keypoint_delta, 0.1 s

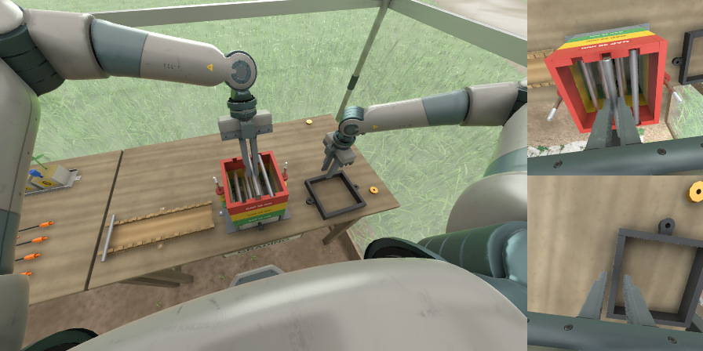R 266 601 432, 0 100 0, 30 0 -96, 28. L -35 424 308, 8 94 -34, 97 0 25, 11. Base. Camera 658, 0 82 57, 100 0 0

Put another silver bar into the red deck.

R499499500 L497525499490499498511500504 B500500500
